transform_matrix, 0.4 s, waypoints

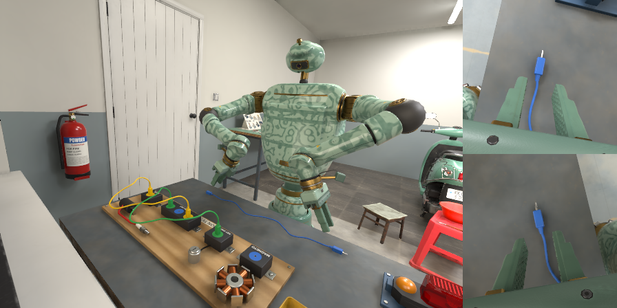R 437 -179 75, 0 -50 -87, -100 0 0, 31. L 437 287 74, -1 50 -87, 100 -1 -1, 31. Base. Camera 1088 405 423, -76 -60 -24, -63 77 7
right matrix: 0.002 -1.000 0.004 0.437 -0.869 -0.003 -0.496 -0.179 0.496 -0.002 -0.869 0.075; gripper: 0.031
left matrix: 0.010 1.000 -0.005 0.437 0.865 -0.006 0.501 0.287 0.501 -0.009 -0.865 0.074; gripper: 0.031
base: 0.000 0.000 0.000

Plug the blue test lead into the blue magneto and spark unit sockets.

right matrix: 0.001 -1.000 0.004 0.439 -0.869 -0.003 -0.495 -0.218 0.495 -0.003 -0.869 0.017
left matrix: 0.002 1.000 -0.010 0.437 0.865 0.003 0.501 0.322 0.501 -0.010 -0.865 0.016
base: 0.000 0.000 -0.001
